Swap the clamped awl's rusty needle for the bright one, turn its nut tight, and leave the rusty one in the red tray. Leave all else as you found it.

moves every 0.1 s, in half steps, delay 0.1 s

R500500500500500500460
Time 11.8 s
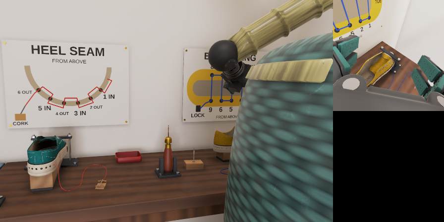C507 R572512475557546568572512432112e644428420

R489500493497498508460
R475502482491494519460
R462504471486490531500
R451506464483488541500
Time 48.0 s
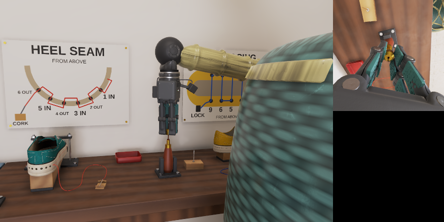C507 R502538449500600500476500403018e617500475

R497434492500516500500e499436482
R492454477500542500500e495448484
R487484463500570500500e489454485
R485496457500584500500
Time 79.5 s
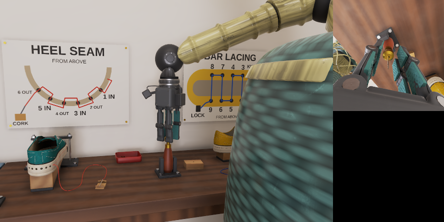C507 R502546449500600500539500592031e615446446

R498500498498394500500
R498500498498392500500
R500500500500392500500
R500500500500392500500
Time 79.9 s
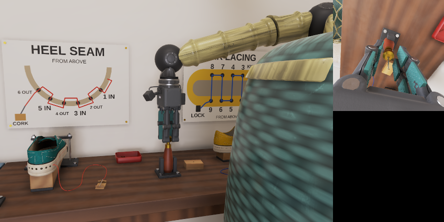C507 R502546449500600500450500587031e619461458

R500500498500392498500
R500502500500392498500
R500500500498392500500
R500500500498392500500
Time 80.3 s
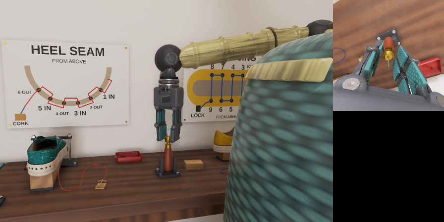C507 R502546449500600500402500522031e620472464

R500500500500394500500
R498500498500396498500
R498500498500396498500
R500500500500396500500
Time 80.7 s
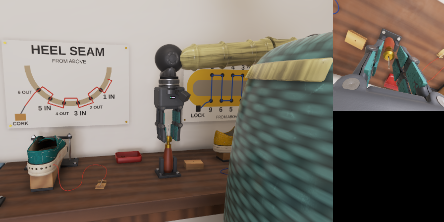C507 R502546449500600500416500445031e620481468

R500500500498398500500
R500500498498410500500
R498500500500426500500
R500500500502454500500
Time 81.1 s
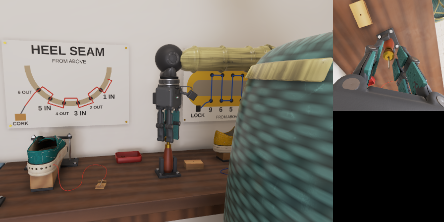C507 R502546449500600500470500405031e620488471

hold
hold
R500500500500500500478
hold
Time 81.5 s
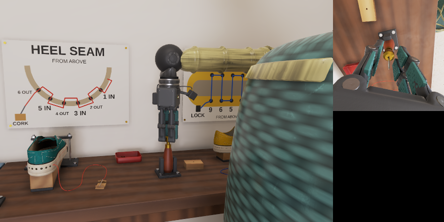C507 R502546449500600500477500403027e620489471

hold
R500500500
R500500500500502498500
R500500500500524498500
